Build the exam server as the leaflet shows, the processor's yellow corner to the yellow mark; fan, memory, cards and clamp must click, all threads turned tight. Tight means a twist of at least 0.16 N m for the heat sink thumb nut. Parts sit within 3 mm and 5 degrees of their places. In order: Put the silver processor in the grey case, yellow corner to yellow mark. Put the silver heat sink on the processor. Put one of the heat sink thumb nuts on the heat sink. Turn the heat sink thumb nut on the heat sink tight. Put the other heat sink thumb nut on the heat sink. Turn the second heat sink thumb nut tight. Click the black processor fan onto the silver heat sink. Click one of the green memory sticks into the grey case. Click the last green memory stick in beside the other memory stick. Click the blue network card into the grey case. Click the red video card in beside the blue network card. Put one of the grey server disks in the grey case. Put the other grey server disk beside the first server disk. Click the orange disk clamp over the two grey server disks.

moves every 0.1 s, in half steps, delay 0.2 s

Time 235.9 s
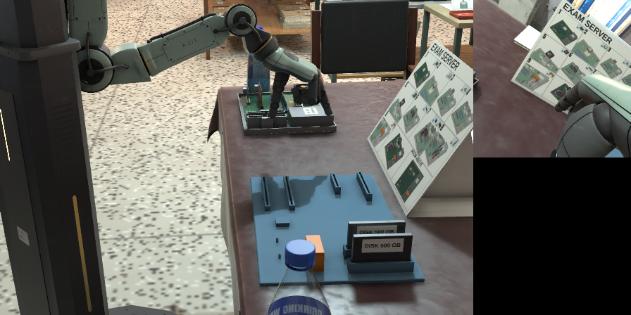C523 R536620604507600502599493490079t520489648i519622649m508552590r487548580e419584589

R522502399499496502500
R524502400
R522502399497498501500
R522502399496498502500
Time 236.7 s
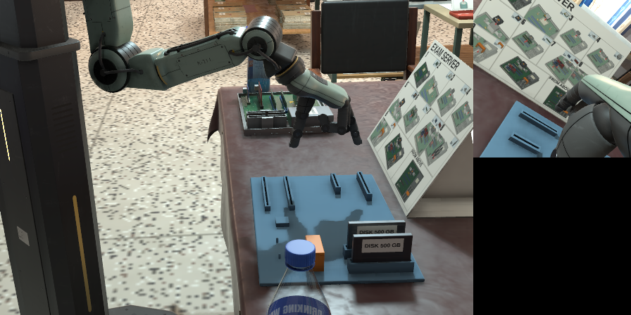C523 R546620559505600502600495496079t520489648i519622649m508552590r487548580e437584587

R521504401497498501500
R521504401497496501500
R522504399
R522504399498498503500
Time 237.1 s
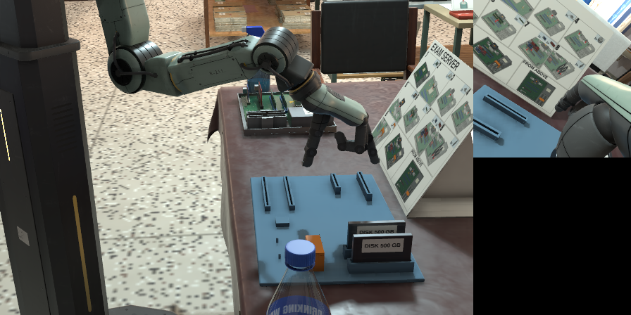C523 R551622536504600502600496498079t520489648i519622649m508552590r487548580e449582576

R523506402498498503500
R523506402497498501500
R519506407497498501500
R517508415497498501500
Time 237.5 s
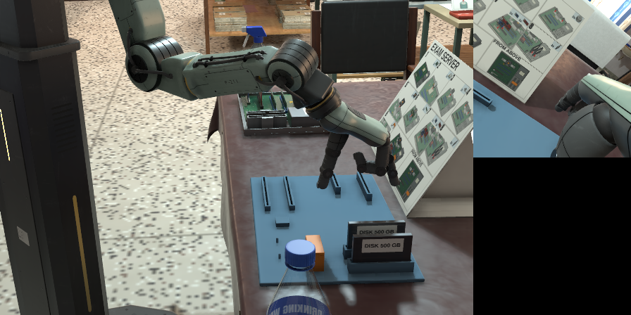C523 R556623514502600501600498501079t520489648i519622649m508552590r487548580e461575562

R514512437
R509516462498498499500
R504512483
hold
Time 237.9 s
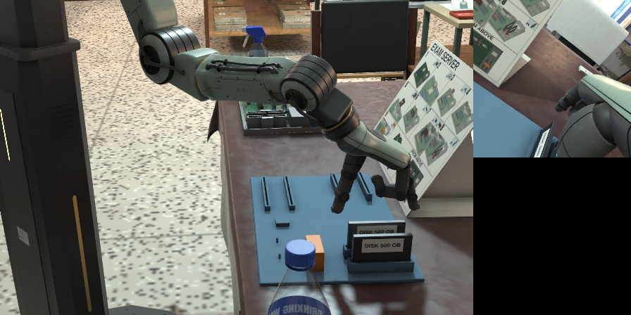C523 R559626496502600501600498503079t520489648i519622649m508552590r487548580e468569551

hold
hold
R499512502
R498526503
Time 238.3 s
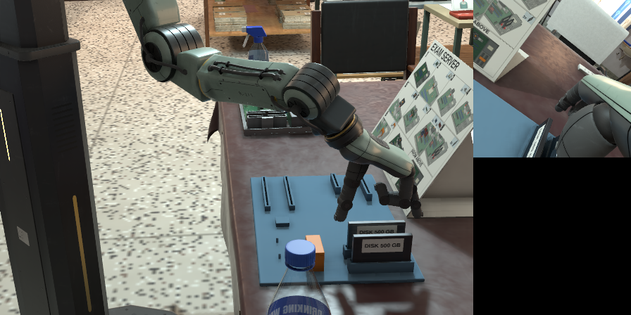C523 R559627496502600500600498503079t520489648i519622649m508552590r487548580e468569551

R498530503
R499524502500502500500
R499512502
hold
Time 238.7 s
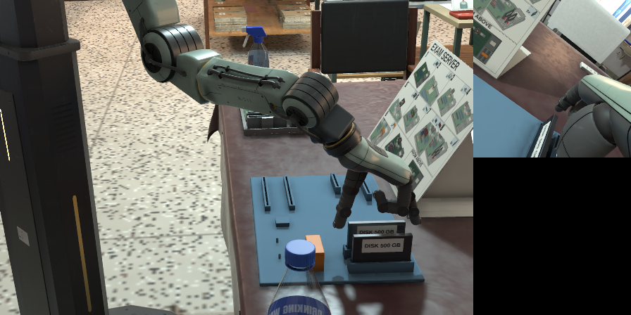C523 R559632496502600500600498503079t520489648i519622649m508552590r487548580e468569551

hold
Rt500503501i500496501
Rt500507501i500493501
hold
Ri500496500
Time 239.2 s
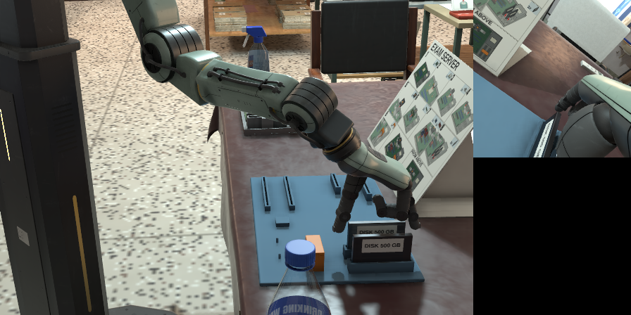C523 R559633496502600500600498502077t520491649i519620650m508552590r487548580e467569551

R500500500t499502500i500496500
Rt499503500i500496500
Rt500499500i500501500
Rt500509501i500492501m500500498r500500498
Rt501519502i501481502m500500496r500500496
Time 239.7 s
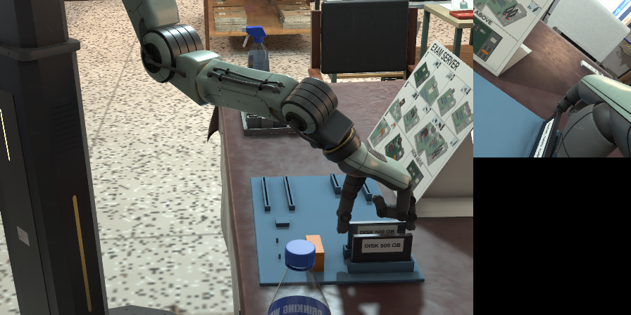C523 R559633496502600500600498502068t519496649i519614650m508552590r487548580e468569551

Rt501527502i502473501
Rm500500496r500500496
Rt500526501m500500496r500500497
Ri501474500m500500496r500500497
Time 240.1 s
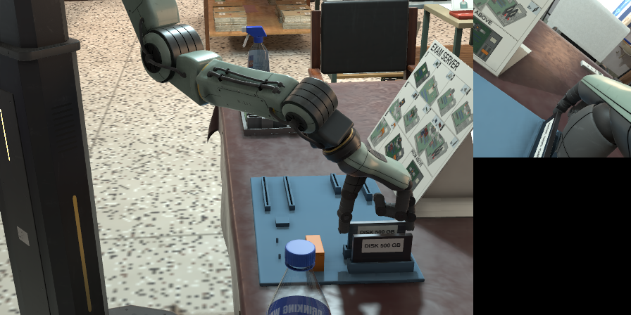C523 R559633496502600500600498502065t520499650i520612651m508552585r487549575e468569551

Rm500500496r500501497
Rt501525501m500500496r500501497
hold
Rm500501497r500501497
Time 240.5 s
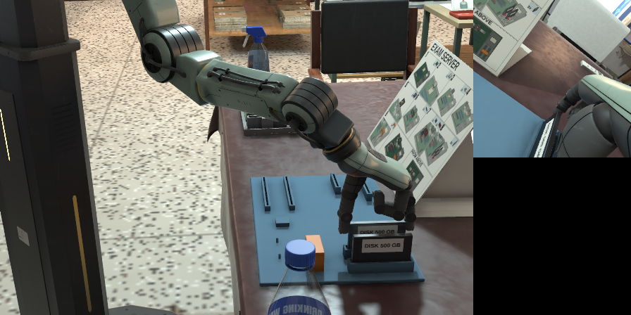C523 R559633496502600500600498502065t519499649i519611650m508552580r487549571e468569551

hold
hold
R500482500m500501498r500502498
R499464502
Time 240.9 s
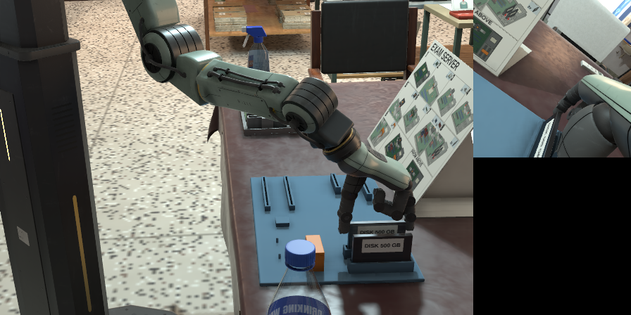C523 R559633496502600500600498502065t519498649i519611650m508553577r487550569e468569551

R497450508
R494444520
R489444548
R483450575
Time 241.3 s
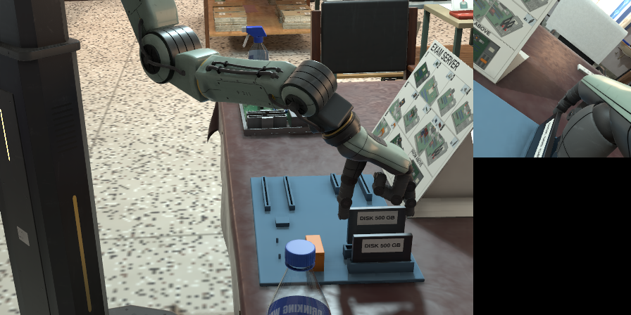C523 R558623498502600500600498502065t519498649i519611650m508554575r486552567e466570553

R477460591
R476470597502498501500
R476480600
R476486600502498501500
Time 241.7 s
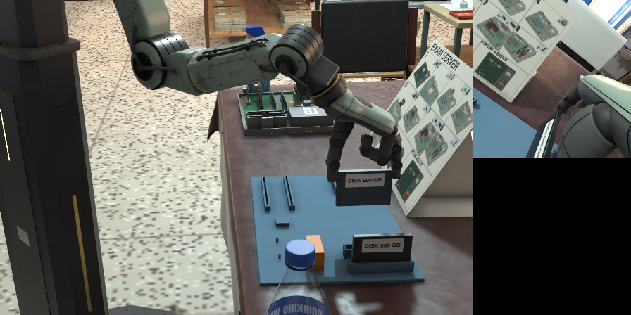C523 R554613517502600500600498502065t519498649i519611650m508554575r486552567e459577565

R475490601
R474492603
R474494603502498501500
R475494601
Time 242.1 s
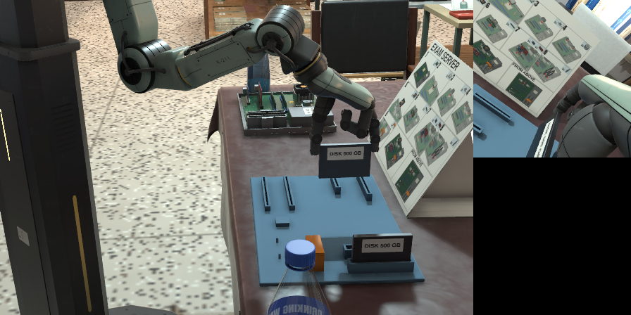C523 R548610542502600500600498503065t519498649i519611650m508554575r486552567e448582578

R476496600
R476498600
R475500601
R475500601502498501500
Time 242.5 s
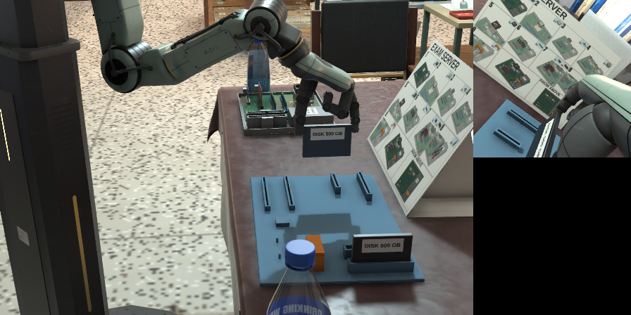C523 R543610562502600500600498503065t519498649i519611650m508554575r486552567e437584587

R473502600
R475504599
R476504600
R476502600
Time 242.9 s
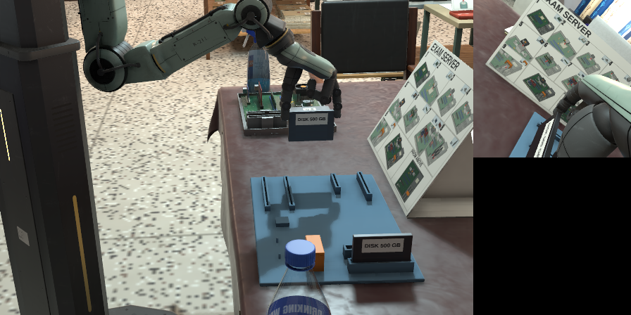C523 R537610585501600499600499504065t519498649i519611650m508554575r486552567e427585591

R475504601
R475506601
R476508600503498499500
R476508600
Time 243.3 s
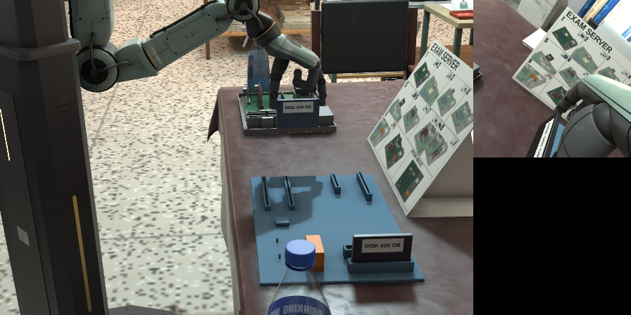C523 R531611608502600499600498504065t519498649i519611650m508554575r487552567e421584589

R475508601502498501500
R475508601
R476508600502498501500
R476510600
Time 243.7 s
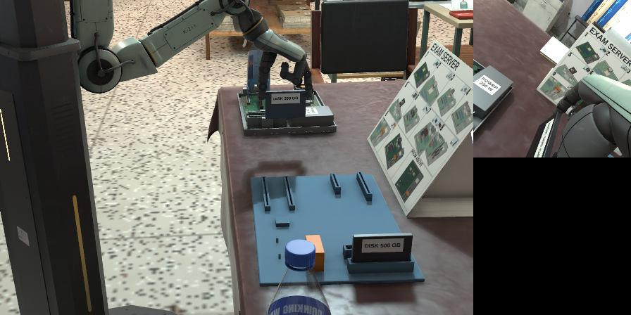C523 R526613630502600499600498505065t519498649i519611650m508554575r486552567e423584587

R476512600
R476514600
R476514593502498501500
R480516580
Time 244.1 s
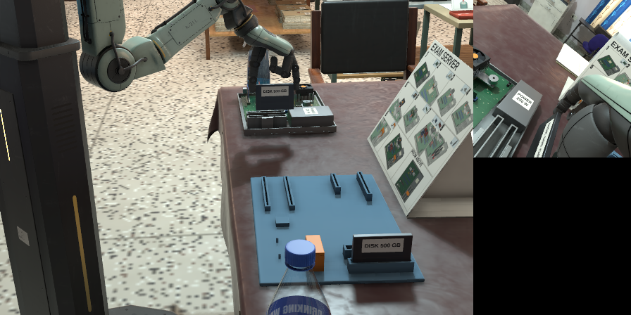C523 R520616653502600499600498505065t519498649i519611650m508554575r486552567e430585591

R485518558
R492516533
R497510515
hold
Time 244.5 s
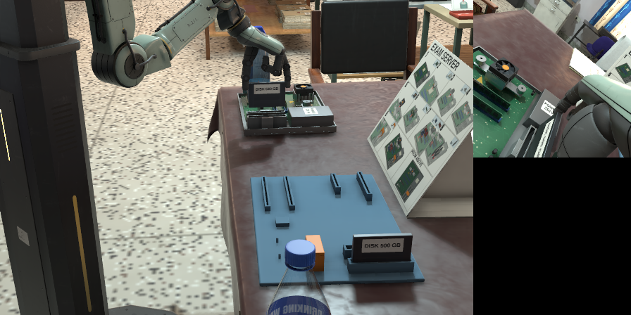C523 R517620666502600499600498506065t519498649i519611650m508554575r486552567e433585595

hold
hold
R500500500
R500504500501500498500
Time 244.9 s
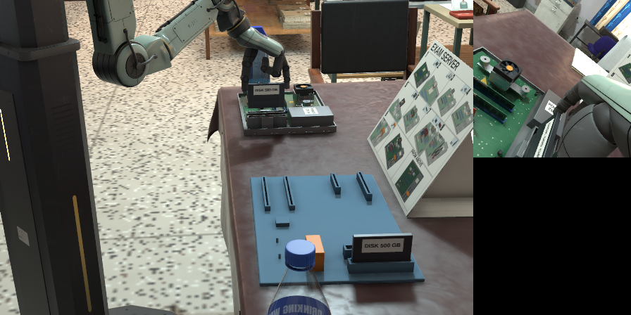C523 R517620667502600500600498506065t519498649i519611650m508554575r486552567e434585596

R500508500
R498510499
R500512500
R500512500
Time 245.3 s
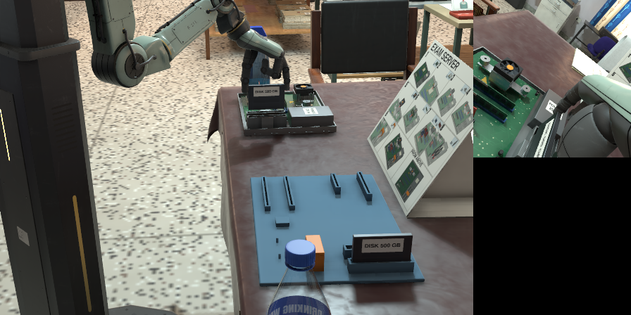C523 R517622667502600500600498506065t519498649i519611650m508554575r486552567e433585595

R500512500
R500512500
hold
hold
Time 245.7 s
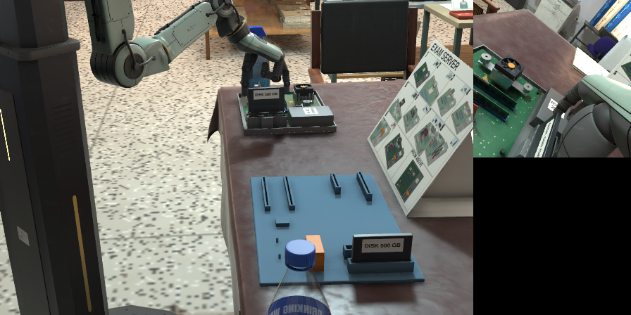C523 R517624667503600501600497506066t519498649i519611650m508554575r487552567e433585595

hold
R500500500
R498490499
R500484500
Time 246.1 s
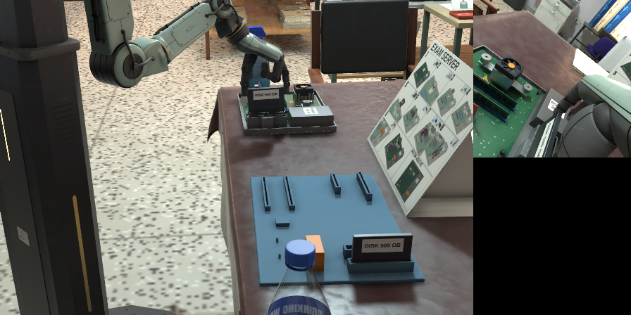C523 R517624667503600501600497506066t519498649i519611650m508554575r486552567e432585594

R502482501
R500488500
hold
hold
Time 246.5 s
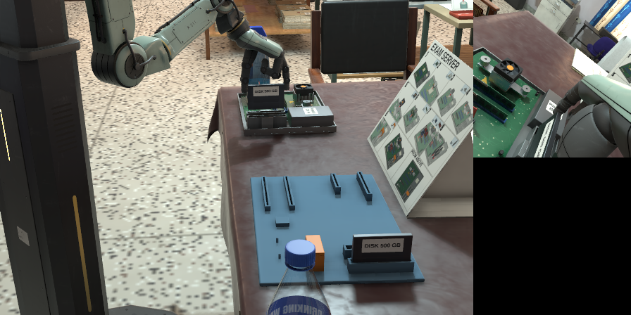C523 R517621667502600501600498506066t519498649i519611650m508554575r486552567e433585595

hold
R500502500
hold
R501506498
R500508500
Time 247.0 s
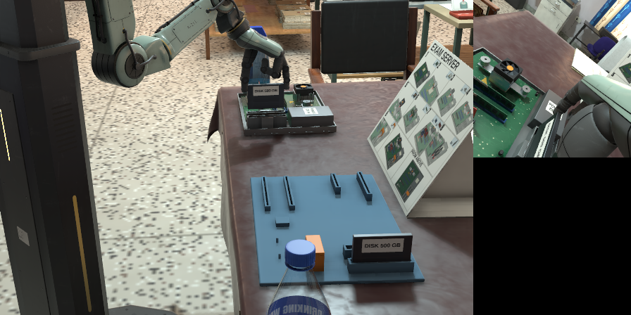C523 R517621667502600500600498506066t519498649i519611650m508554575r486552567e433585595

R500510500
R498510499
R498512499
R500510500498500499500
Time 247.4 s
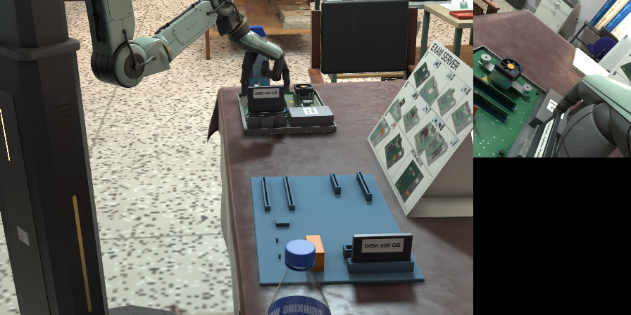C523 R517624667502600500600498506066t519498649i519611650m508554575r487552567e433585595

hold
R500500500
R500500500
hold
R500500500
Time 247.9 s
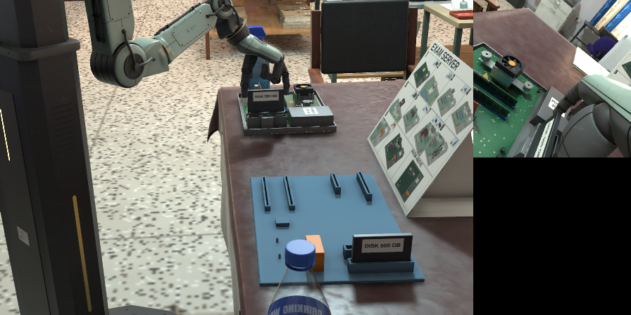C523 R517625667503600500600497506066t519498649i519611650m508554575r486552567e433585594

R500508500
R500518500
R500522500
R500522500
R500522500
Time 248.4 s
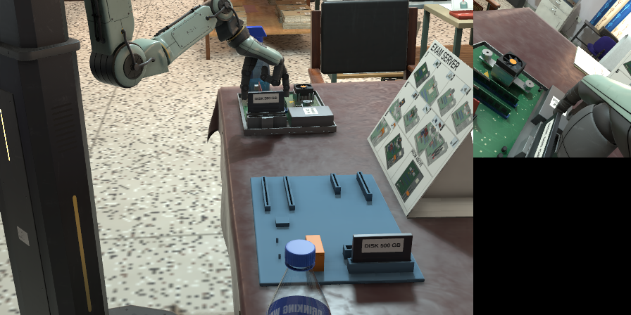C523 R517628667503600500600497506066t519498649i519611650m508554575r487552567e432585594

R500520500
R500516500
R500510500
R500504500
